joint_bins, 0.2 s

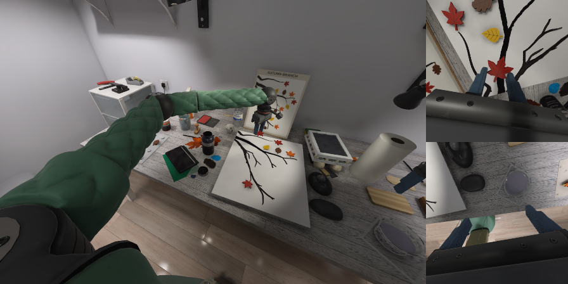R joints 125 83 -117 133 98 -93 50, 523 -425 1040, 0 0 -100, 0 -100 0, 110. L joints 82 25 -86 83 82 -89 -64, 873 28 882, -1 0 -100, -85 53 1, 39. Torso joints 631. Base. Head 21 41. Camera 141 26 1398, 70 27 -66, 35 -93 -1

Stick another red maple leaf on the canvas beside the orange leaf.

128 128 128 128 128 128 128 255 128 115 124 123 128 130 112 67 128 128 128 128 128 128
